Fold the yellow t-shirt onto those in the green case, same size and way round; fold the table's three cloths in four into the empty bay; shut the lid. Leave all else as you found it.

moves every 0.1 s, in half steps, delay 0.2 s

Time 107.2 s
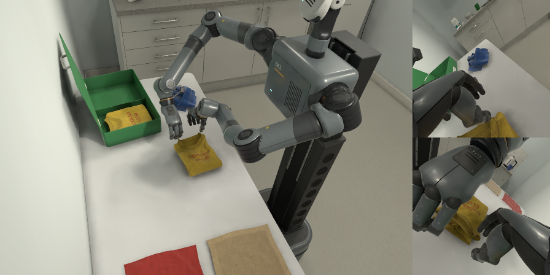C545 R481756516499600500541501409039t516519624i526574625m506575625r485575621e521656584 L509756528500600500543500410038t516480624i526426625m506426625r485426621e549682425

R499478491500502500500 L510478488
R498484493 L507484492
R497490495 L504492495
hold
R500500500 L500500500
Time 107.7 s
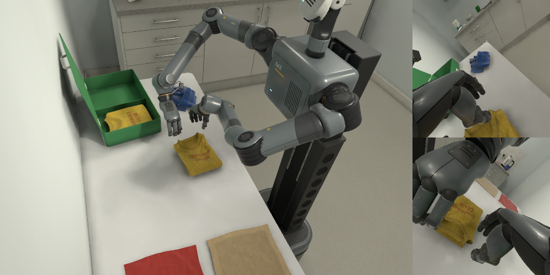C545 R480749514500600501539501408041t516518624i526576625m506575625r485576621e522653585 L511749525499600500543500410038t516480624i526426625m506425625r485425621e548680420

hold
hold
R500500500500506500500 L500498485500496500500t500501500
R497498497500510500500i500501500m500501500r500501500 L501494469500494500500i500499500m500499500
R495496494500516500500 L501492450500490500500
R496494493500522500500t500499500i500501500m500501500r500501500 L501490435500486500500r500499500
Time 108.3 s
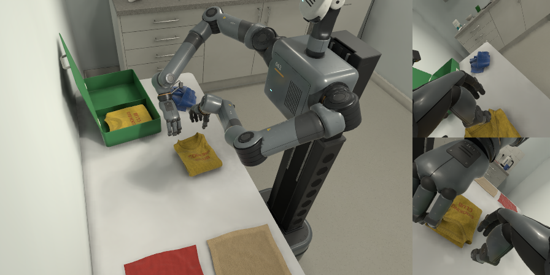C545 R480748513500600500537500407041t516518624i526576625m506575625r485576621e522653585 L511748524500600500544500410038t516481624i526426625m506425625r485425621e549680418

R496494493500526500500r500501500e505484506 L501488421500482500500
R495492490499530502500t500498500i500501500m500501500r500501500 L504486411500482500500t501501500
R495492488499532502500r500501500 L503486407500480500500
R500494487500530500500i500501500m500502500r500501500 L505486408500480500500i500499500m500499500e540488424
R501494490500530500500i500501500r500501500 L505488408500480500500t500501500
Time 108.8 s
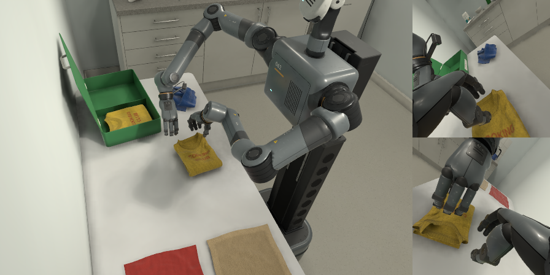C545 R478747512500600500517500401044t516517624i526577625m506577625r485577621e523650587 L511745506499600500555500417040t516481624i526425625m506425625r485424621e555680402

R499496489500530500500t501499500i500501500r500502500 L505490408499480498500r500499500
R502496488500532500500i500501500r500501500 L507492408499480498500
R502496486500532500500t500498500i500502500m500501500r500501500 L507492408500480500500
R504494487500532500500i500501500r500501500 L509492409500480500500
R506494487499532502500t500498500i500501500m500501500 L511494409498480499500t500501500i500499500m500499500
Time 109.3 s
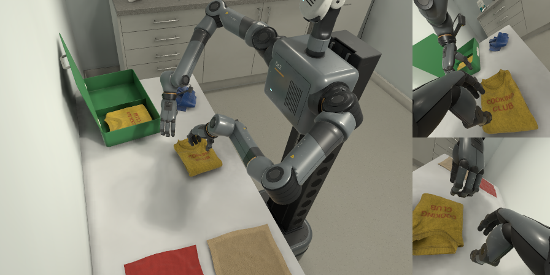C545 R478746509500600501489501401047t517515624i526578625m506579625r485579621e525646588 L513742481500600500570500429042t517482624i526424625m506424625r485424621e567677382

R506496487498532501500i500501500r500501500 L513498410498480499500e561476452
R509498486498532499500m500501500r500501500 L512498412500480500500r500499500e562474456
R509498484500534500500i500501500r500501500 L510500411500478500500
R511498485500534500500t500499500i500502500m500502500r500502500 L510500411500478500500t500501500
R513496483500536500500 L512502407498478499500
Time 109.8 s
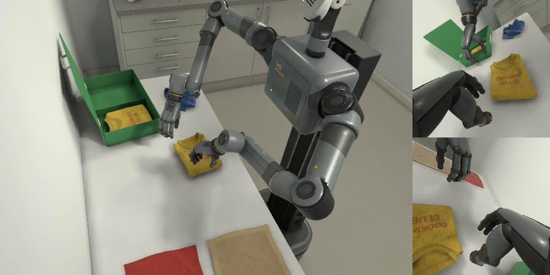C545 R480745505500600500460500408050t517513624i527580625m506580625r484580621e528648591 L516741456499600500582501443044t517483624i526423625m506423625r485423621e585672368

R514496481499536502500t500498500 L514500408501476498500i500499500m500499500r500499500
R517498480499536502500 L513500410501476498500
R521498479500536500500t500498500i500501500m500501500r500501500e502532499 L513500410500476500500t500501500
R521498479500536500500e499532496 L515500410498476499500
R523498480500536500500i500501500m500502500r500502500e497536491 L517502409498476499500
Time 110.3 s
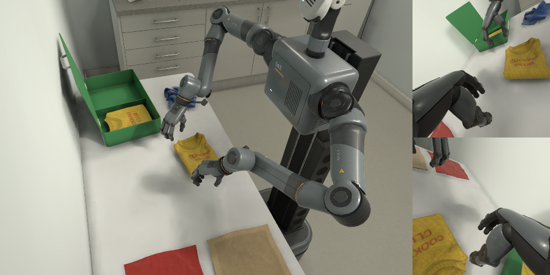C545 R484744500500600501433500426053t517512624i527582625m506582625r484582621e531657593 L519741432500600500593500462045t517484624i526423625m506422625r485422621e603666361

R525498480500536500500i500501500 L519502412500476500500
R525498478500536500500t500499500i500502500 L521500412500476500500
R523500480500536500500 L524500413500478500500
R523500480500534500500t500498500m500501500r500501500 L528500415500478500500
R522500482500534500500 L531500420500476500500e543460505
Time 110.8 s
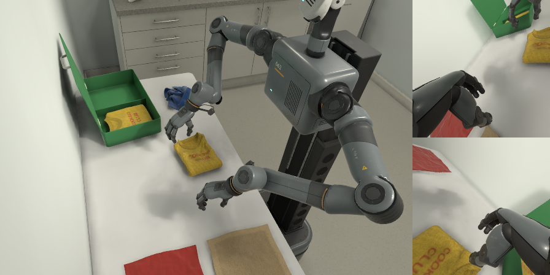C545 R490744495500600500412500453056t517511624i527583625m506584625r484584621e531667591 L523741408499600500599501484046t517485624i526422625m506422625r485422621e618657359

R524500482500536500500i500501500m500501500r500501500 L537500421498476499500e543458505
R522500484502536501500r500501500 L542500423498476499500e541460508
R522502484502534501500t500499500i500501500m500501500r500501500 L548500425500476500500
R522504484500534500500r500501500 L552500426500476500500
R524504484500536500500t500499500i500501500m500502500r500501500 L558502428500476500500
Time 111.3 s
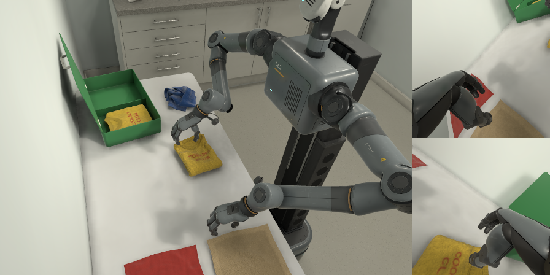C545 R496744490500600500401500484059t517509624i527585625m506585625r484585621e529681584 L533741386500600500600501505046t517485624i526422625m506422625r485422621e630647360

R524504484500536500500r500501500 L562500433500476500500
R526506485501536498500t500498500i500501500r500501500e500548452 L566500434501476498500
R526506485502536499500i500501500r500501500e501544450 L570500436501476498500
R524506484502534501500i500501500r500501500 L573502439500476500500
R521506486500530500500 L569502446500478500500
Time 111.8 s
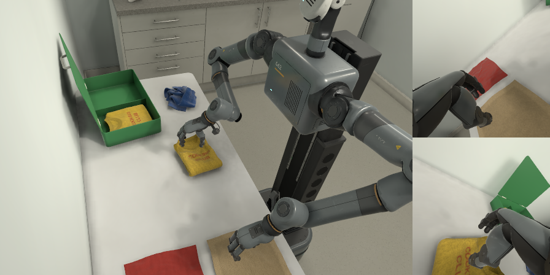C545 R502745486500600499402500517062t516508624i527586625m506586625r484586621e530695572 L548741367500600500596501527046t517485624i526422625m506422625r485422621e639634364

R521506487500528500500e505530462 L562500454502482501500
R516502490500522500500e478500470 L548500465502486501500
R510502495500514500500e456472480 L535500475501490498500
Re467474490 L518500489501494498500
R499502502501502498500
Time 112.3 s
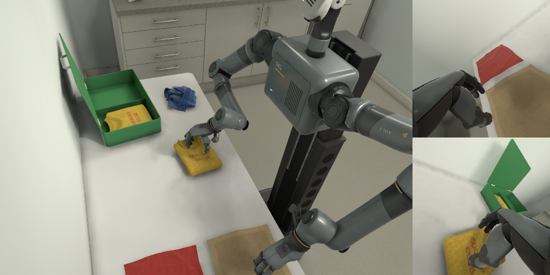C545 R508746482500600500410500543064t516507624i527586625m506587625r484587621e530702561 L565741353499600500590501544046t517485624i526422625m506422625r485422621e643625369

R499500502
hold
L500500500
hold
hold
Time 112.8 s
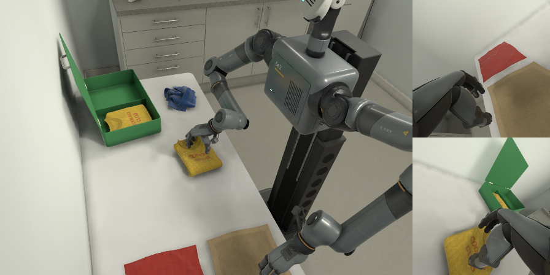C545 R508746482500600500411500546064t516507624i527586625m506587625r484587621e526699560 L567741352500600500589500546046t517485624i526422625m506422625r485422621e644624370

R500502500 L500494500
Re501488498 L500486500e502488501
Re501478498 L500480500e502482499
Re502474499 L499476502e501476498
Re504476499 L500472500e498472499
Re507472498 L500466500e500466500
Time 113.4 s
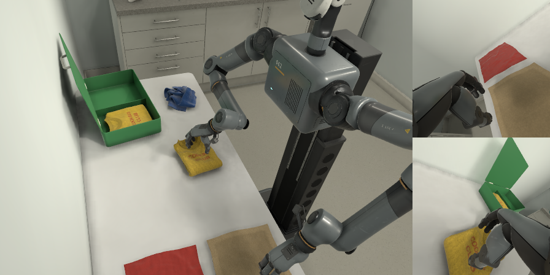C545 R508746482500600500411500546064t516507624i527586625m506587625r484587621e526697560 L567738352500600500589500546046t517485624i526422625m506422625r485422621e644621370

Re507468498 L502464501e500462500
Re507466498 L500460500e500460500
Re507468496 L500458500e500460500
Re507468496 L500458500e500458500
Re506468495 L500458500e500458500
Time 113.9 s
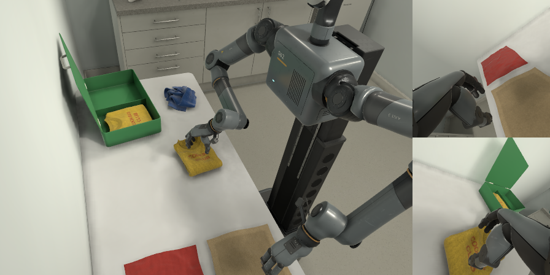C545 R508746482500600500411500546064t516507624i527586625m506587625r484587621e527689560 L567729352500600500589500546046t517485624i526422625m506422625r485422621e644612370

Re506468494 L500460500e500460500
Re506468494 L499460502e501462498
Re506468494 L499464502e499464498
Re504472493 L500470500e499468498
R500498500e504478495 L500474500e500474500
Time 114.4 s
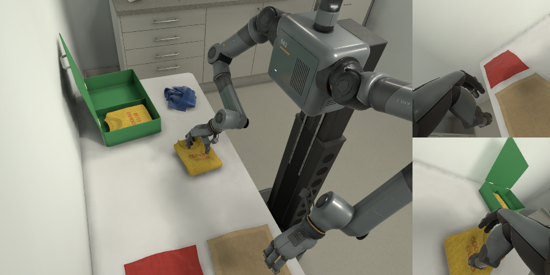C545 R508746482500600500411500546064t516507624i527586625m506587625r484587621e529680559 L567718352500600500589500546046t517485624i526422625m506422625r485422621e644601370

Re503484497 L500480500e500480500
L500484500e500484500
L500490500
hold
hold
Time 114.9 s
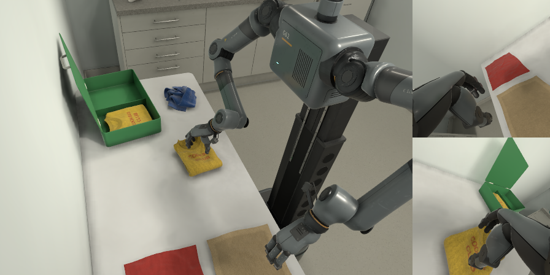C545 R508746482500600500411500546064t516507624i527586625m506587625r484587621e530675557 L567711352500600500589500546046t517485624i526422625m506422625r485422621e644594370

hold
R502498499502504501500
R505500497501510502500t500501500i500499500m500499500r500499500
R508504494501516502500t501505500i500497500m500498500
R510506495501522502500t500501500i500498500r500498500
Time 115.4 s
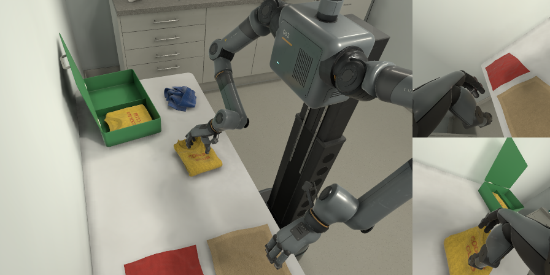C545 R508746482500600501412500548064t516507624i527586625m506586625r484587621e530675557 L567711352500600500589500546046t517485624i526422625m506422625r485422621e644594370

R512510493503524503500t500503500i500498500
R513516491505528504500t501510499i500493500m500496499r500497500
R513520491503530503500t500501500i500499500m500499500r500498500
R515522492503530505500t500508499i500494499m500495499r500497500
R512524493505530506500t499497500i500501500m500499500e521518460
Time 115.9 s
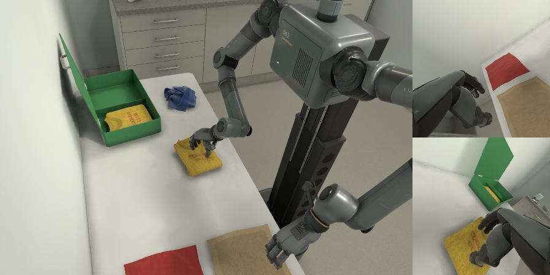C545 R511749480497600503425496566051t517514624i527581625m506583624r484584621e534681550 L567711352500600500589500546046t517485624i526422625m506422625r485422621e644594370

R512526493505530504500t500499500i500499500m500498500r500498500e519516458
R512534493505528504500t500498500r500498500e522516455
R513542491507526504500t500501500i500499500m500498500r500497500
R510544495507524504500t500506500i500497500r500498500
R507544496505520504500t500501500i500499500
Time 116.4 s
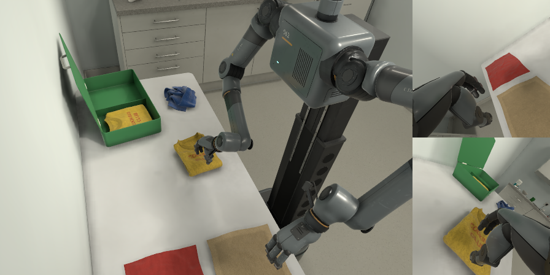C545 R515757478495599509446490583050t517514624i527580625m506580624r484581621e541686539 L567711352500600500589500546046t517485624i526422625m506422625r485422621e644594370

R503544497503512503500t500499500
R501544498i500501500
R500540500
R500534500
R500526500
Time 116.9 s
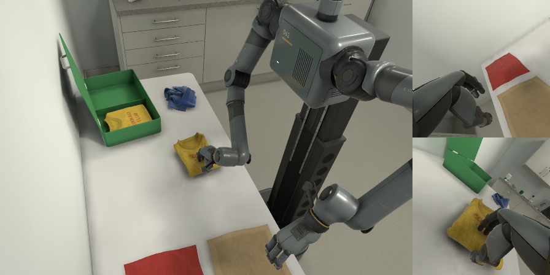C545 R516769477493599513456485589048t517515624i526579625m506579624r485579621e546688528 L567711352500600500589500546046t517485624i526422625m506422625r485422621e644594370

R500518500
hold
R500504500
hold
L500500500
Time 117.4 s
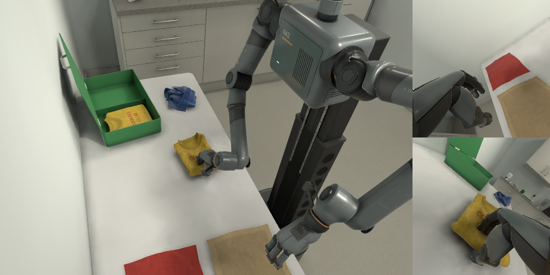C545 R516774477493599513456485589048t517515624i526579625m506579624r485579621e548688525 L567711352500600500589500546046t517485624i526422625m506422625r485422621e644594370

hold
Rm500500501
Ri500499500
hold
R499504502
Rt500502500i500497500m500498500r500497500
R499506502t500504500i500498500r501494500
Rt501512499i500494500m500496499
Rt502522496i499489498m500493498r500496500
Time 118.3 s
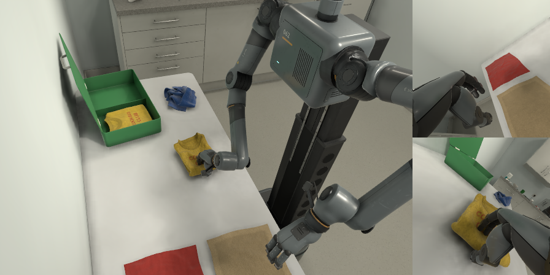C545 R516774477493599513456485589047t517515624i526578625m506578625r485578621e548688525 L567711352500600500589500546046t517485624i526422625m506422625r485422621e644594370

Rt502525494i499485497m500491498r500496500
Rt502519494i499485497m500491498r500495500
Rt501511497i499489498m500492499r500495500
Rt500502500i500494500m500494500r500495500
Rt500501501i500495500m500495500r500495500
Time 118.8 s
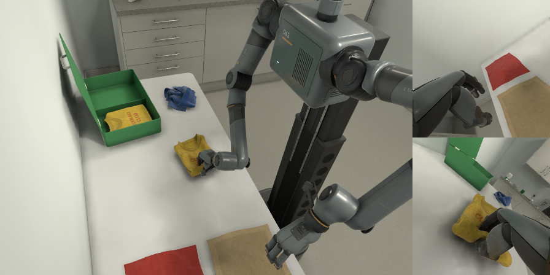C545 R516774477493599513456485589008t519542618i525564622m506569623r485570621e548688525 L567711352500600500589500546046t517485624i526422625m506422625r485422621e644594370

Rr500495500
Rt500503500i500495499m500495500r500495500
Rt500505499i500494499m500495500
Rt500507498i499493498m500494499r500497500
Rt501511496i499490497m500493498r500497500
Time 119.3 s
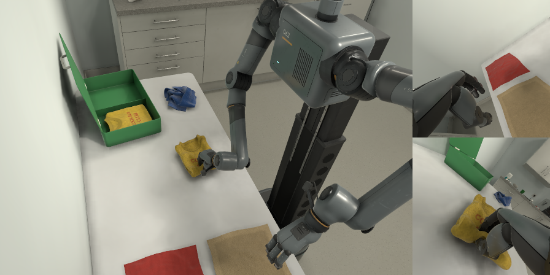C545 R516774477493599513456485589005t519541620i525562623m506564623r486563621e548688525 L567711352500600500589500546046t517485624i526422625m506422625r485422621e644594370

Rt501512495i499489497m500493498r500497500
Rt501512495r500497500
Rt501513495i499489496m500493498
Ri499488496m500493498r500497499
hold
Rt501514494m500492498
Rr500498500
Ri499487496
Rr500498500
Rt502515494i499487495m500492497
R502506499i499487495r500498500
Rm500492497
Rt502516493
R502506501r500498499
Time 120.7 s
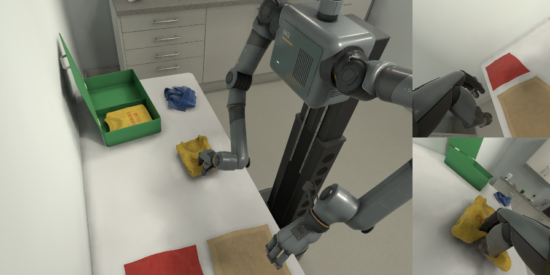C545 R516774477493599513456485589001t518543621i525560624m506560624r487556622e548688525 L567711352500600500589500546046t517485624i526422625m506422625r485422621e644594370

Ri499486495
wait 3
R501498502
R501488502m500491497e490498514
R499476504
R496464507
R495456511t502517493r500499500
R494452513498498499500
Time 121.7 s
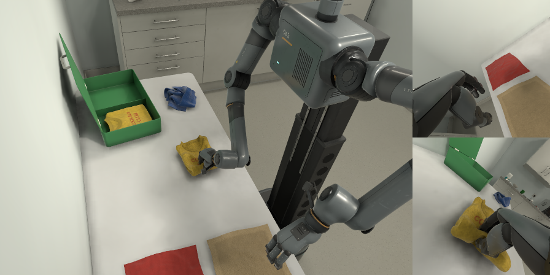C545 R516771478493599513456485589000t518542621i525559624m506559625r487555621e546688527 L567711352500600500589500546046t517485624i526422625m506422625r485422621e644594370

R491450516498496499500r500499500
R488450517498496499500i499486495e469484539
R488452517498496499500r500499500e411450531
R487456523499496498500i499485494m500491496e403438529
R484456531t502518492r500499500e428444530
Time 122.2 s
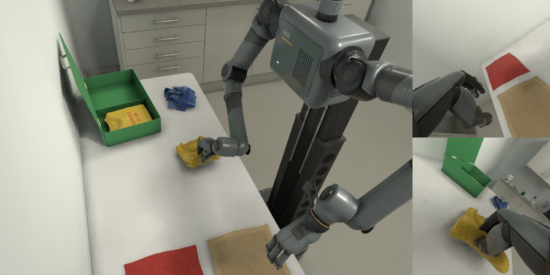C545 R514758481493599511454487588000t518543621i525560625m506559625r487554621e542687537 L567711352500600500589500546046t517485624i526422625m506422625r485422621e644594370

R487454529499498498500e445450529
R488452526499494498500e453452530
R489454524501492498500e462456528
R484454524501488498500e468458528
R482454524500486500500e474460532
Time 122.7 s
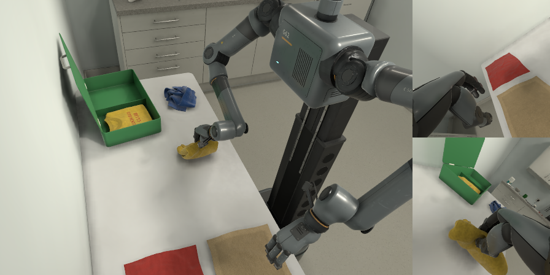C545 R510746488494599509451489586000t518543621i525559625m506559625r487554621e523672545 L567711352500600500589500546046t517485624i526422625m506422625r485422621e644594370

R480454523500486500500e480464532
R481454521502486501500e484464533
R478454523502486501500e486464531
R477456522500486500500e488462534
R477458522500486500500e489460534
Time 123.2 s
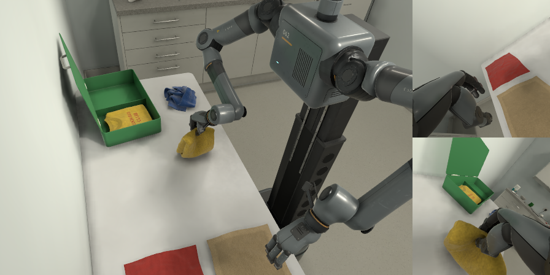C545 R506734494493599508440489580000t518543621i525559625m506559625r487554621e516661554 L567711352500600500589500546046t517485624i526422625m506422625r485422621e644594370

R476460524500484500500
R474464523502482501500
R472466525501480502500
R470466524501476502500
R469466526503476503500
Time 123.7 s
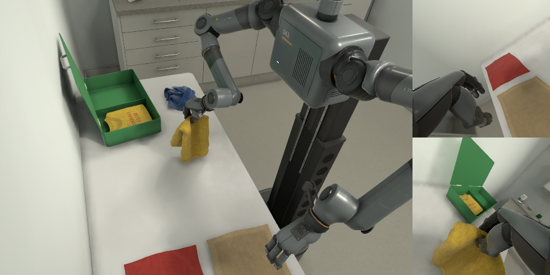C545 R499723500492599508429489570000t518543621i525559625m506559625r487554621e514650564 L567711352500600500589500546046t517485624i526422625m506422625r485422621e644594370

R467470525503476503500
R463470524501476504500
R461472524501476504500
R461474526503476503500
R461478524503478503500e513452531
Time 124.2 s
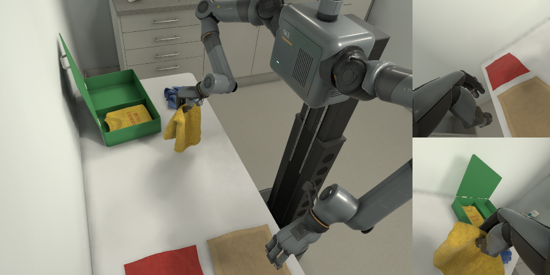C545 R490714507488599507416485553000t518543621i525559625m506559625r487554621e515638574 L567711352500600500589500546046t517485624i526422625m506422625r485422621e644594370

R464480521501480502500
R472484517499484502500
R482490511499490502500
R490496505499494502500
hold
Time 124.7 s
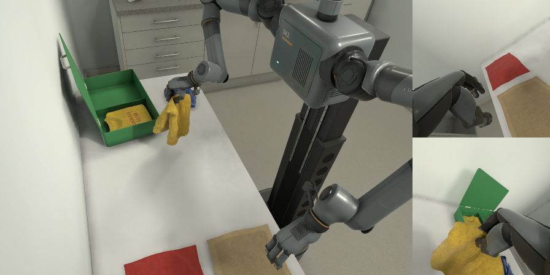C545 R480708512484599506408483535000t519543621i525559625m506559625r487554621e519627582 L567711352500600500589500546046t517485624i526422625m506422625r485422621e644594370

R500500500
hold
hold
hold
hold
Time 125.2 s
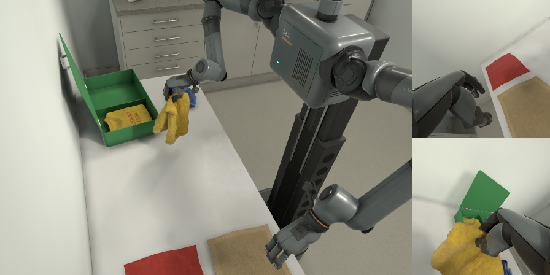C545 R479708513483598506407482533000t519543621i525559625m506559625r487554621e520626583 L567711352500600500589500546046t517485624i526422625m506422625r485422621e644594370

hold
hold
hold
hold
hold
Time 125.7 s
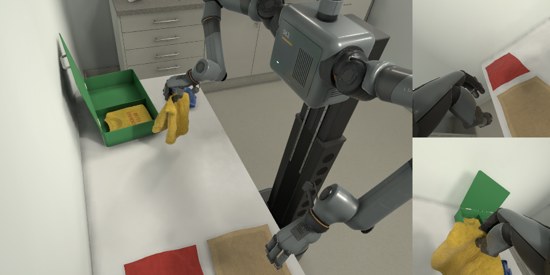C545 R479708513483598506407482533000t519543621i525559625m506559625r487554621e520626583 L567711352500600500589500546046t517485624i526422625m506422625r485422621e644594370

hold
hold
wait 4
R500498500
R495494503500496500500
R486490506502494501500
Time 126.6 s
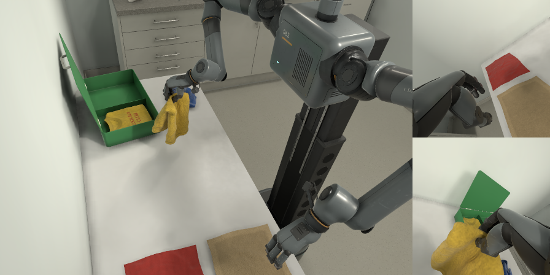C545 R479708513483598506407482533000t519543621i525559625m506559625r487554621e520626583 L567711352500600500589500546046t517485624i526422625m506422625r485422621e644594370

R476482511501490502500
R468478515499484502500
R461474519499480502500
R454472521501480502500
R451472523501478504500
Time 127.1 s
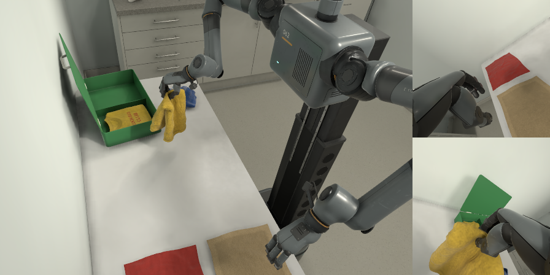C545 R474705515482598505405481526000t519543621i525559625m506559625r487554621e522621586 L567711352500600500589500546046t517485624i526422625m506422625r485422621e644594370

R449474522499478504500
R452478521499478504500
R450482520501480504500
R449488522501482504500
R447490522499482504500
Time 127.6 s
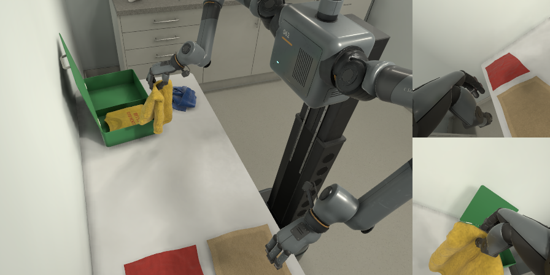C545 R461698521479598501403478506000t519543621i525559625m506559625r487554621e529613591 L567711352500600500589500546046t517485624i526422625m506422625r485422621e644594370

R447492522499484504500
R447494523499484504500
R447494523499484504500
R447494523499486504500
R445494521499486504500
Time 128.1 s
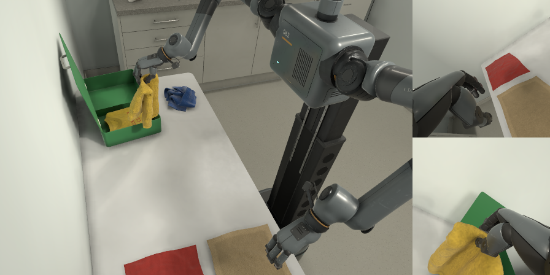C545 R447695526475597498404475490000t519543621i525559625m506559625r487554621e531610592 L567711352500600500589500546046t517485624i526422625m506422625r485422621e644594370

R445496521499484504500
R445496521499484504500
R445496521499486502500
R444496518499486504500
R443498514499486504500
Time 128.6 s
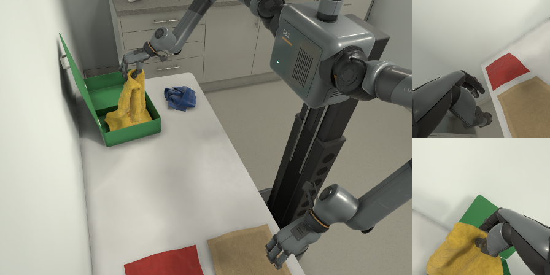C545 R432694532473596494407473477000t519543621i525559625m506559625r487553621e529612591 L567711352500600500589500546046t517485624i526422625m506422625r485422621e644594370

R444500512499488504500
R444500512498490506500
R444504512498490506500
R445508510499490504500
R448508507499492504500
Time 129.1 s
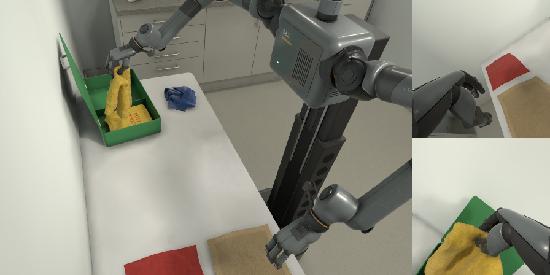C545 R417694536471595489411469466000t519543621i525559625m506559625r487553621e524619587 L567711352500600500589500546046t517485624i526422625m506422625r485422621e644594370

R455506503498494506500
R468504503499496504500
R479502502499496502500
R489500501
hold
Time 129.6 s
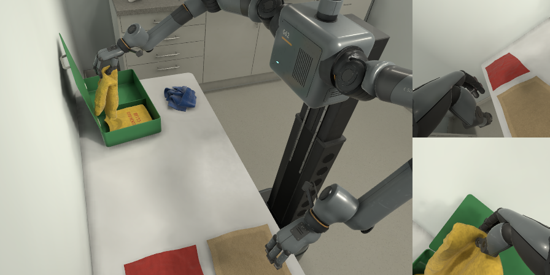C545 R405696538469594486415466460000t519543621i525559625m506559625r487553621e518628581 L567711352500600500589500546046t517485624i526422625m506422625r485422621e644594370

hold
hold
hold
hold
hold
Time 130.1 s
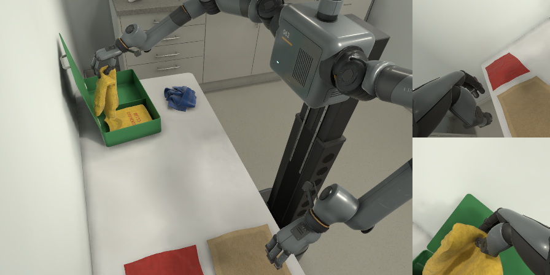C545 R403697538469594486415466460000t519543621i525559625m506559625r487553621e517629580 L567711352500600500589500546046t517485624i526422625m506422625r485422621e644594370

hold
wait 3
R494502498
R489508496499500502500
R483516493
R481522492499500504500
